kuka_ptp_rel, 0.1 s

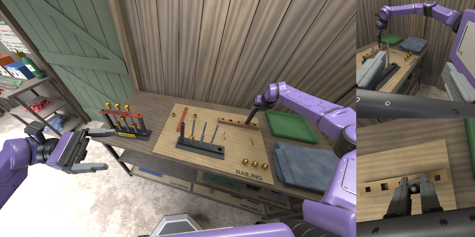R joints 112 57 50 62 83 63 7, 655 -549 184, 41 -16 -90, -36 -93 0, 20. L joints 149 116 41 136 -5 -76 132, 326 183 375, 1 -100 -7, -100 -1 -8, 94. Torso joints 816. Base. Head -5 46. Camera 130 -7 683, 69 -6 -72, -9 -100 0

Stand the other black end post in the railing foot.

R: PTP_REL {A1 2.30, A2 0.57, A3 -0.50, A4 1.57, A5 -1.16, A6 1.71, A7 0.19}
R: GRIP(0.1)
L: PTP_REL {A1 -0.18, A2 0.36, A3 0.32, A4 0.10, A5 0.05, A6 -0.34, A7 0.21}
